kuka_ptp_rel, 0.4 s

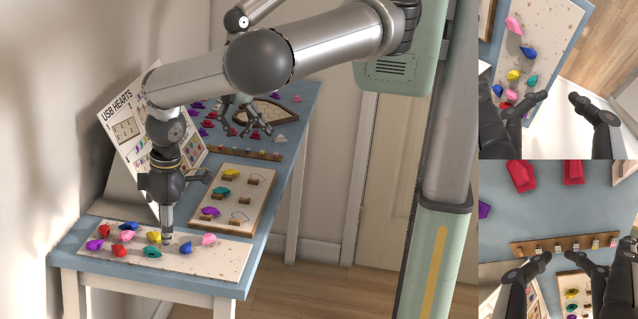R joints 82 55 -114 102 -58 -3 -44, 442 -287 860, -7 14 -99, -100 1 7, 19, tips 0 -19 145, 23 97 134, 0 17 147, -23 101 131. L joints 94 65 -119 110 -62 -6 65, 446 361 917, 2 -5 -100, -39 92 -5, 33, tips 0 26 145, 23 -102 129, 0 -25 146, -23 -103 129. Torso joints 838. Base. Camera 77 1500 1669, 17 -88 -44, -97 -22 5

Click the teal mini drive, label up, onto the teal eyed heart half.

R: PTP_REL {A1 -1.15, A2 -0.98, A3 -0.11, A4 -0.88, A5 0.98, A6 -0.52, A7 0.00}
R: GRIP(18.9)
R: SET_index({index_x 0.0, index_y -0.6, index_z 1.5})
L: GRIP(32.3)
